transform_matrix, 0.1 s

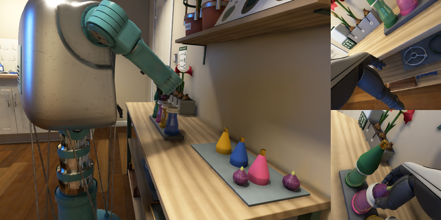R 524 62 175, 0 0 -100, 99 16 0, 38, tips 15 19 124, 21 71 126, 4 72 125. L 311 302 17, 0 0 -100, -100 0 0, 96, tips 15 12 123, 21 -106 124, 4 -106 125. Base. Camera -186 -795 368, 63 74 -24, 77 -64 5
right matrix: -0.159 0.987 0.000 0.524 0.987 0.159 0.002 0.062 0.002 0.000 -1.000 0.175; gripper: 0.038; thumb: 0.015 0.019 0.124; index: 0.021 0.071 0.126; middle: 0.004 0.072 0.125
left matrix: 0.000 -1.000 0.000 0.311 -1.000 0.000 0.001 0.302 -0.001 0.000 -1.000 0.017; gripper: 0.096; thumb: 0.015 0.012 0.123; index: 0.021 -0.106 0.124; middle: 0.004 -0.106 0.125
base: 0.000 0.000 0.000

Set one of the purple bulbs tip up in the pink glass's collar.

right matrix: -0.159 0.987 0.000 0.524 0.987 0.159 0.002 0.062 0.002 0.000 -1.000 0.174; gripper: 0.036; thumb: 0.014 0.019 0.124; index: 0.021 0.070 0.126; middle: 0.004 0.071 0.125
